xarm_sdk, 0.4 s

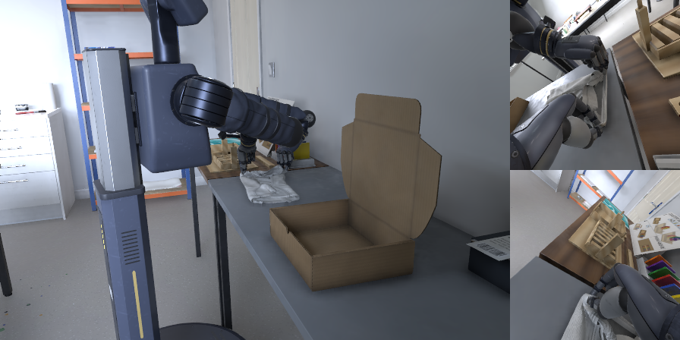R 411 301 26, 0 0 -100, 29 96 0, 0, tips 13 41 123, 16 54 124, 7 45 63, -10 43 56, -22 42 51. L 570 236 26, 0 0 -100, 99 13 0, 0, tips 16 -42 123, 18 -54 124, 7 -45 63, -10 -43 56, -22 -42 51. Base. Camera -265 -1088 433, 45 86 -25, 88 -47 -4
right.set_servo_cartesian([410.7, 300.7, 26.1, 179.9, 0.0, 162.8])
right.set_gripper_position(0)
right.move_thumb(12.6, 40.6, 122.9)
right.move_index(16.4, 54.4, 123.9)
right.move_middle(6.8, 44.8, 63.0)
right.move_ring(-10.0, 42.8, 56.3)
right.move_little(-22.0, 41.8, 51.2)
left.set_servo_cartesian([569.7, 235.6, 25.7, -179.9, -0.1, 97.5])
left.set_gripper_position(0)
left.move_thumb(16.4, -41.7, 122.8)
left.move_index(17.6, -54.4, 124.3)
left.move_middle(6.8, -45.0, 63.1)
left.move_ring(-10.5, -42.6, 56.1)
left.move_little(-21.8, -41.8, 51.1)
base.move(0.0, 0.0, 0.0)

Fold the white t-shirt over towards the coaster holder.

right.set_servo_cartesian([410.7, 300.7, 26.0, 179.9, 0.0, 162.9])
right.set_gripper_position(193)
right.move_thumb(15.6, 20.4, 124.6)
right.move_index(15.3, 73.2, 125.6)
right.move_middle(5.8, 43.7, 73.6)
right.move_ring(-9.9, 40.1, 63.5)
right.move_little(-21.1, 39.8, 58.3)
left.set_servo_cartesian([569.8, 235.7, 25.7, -179.9, -0.1, 97.5])
left.set_gripper_position(171)
left.move_thumb(15.0, -22.2, 123.8)
left.move_index(14.8, -72.3, 125.0)
left.move_middle(6.6, -42.0, 71.9)
left.move_ring(-10.4, -41.0, 62.5)
left.move_little(-21.6, -39.3, 59.1)
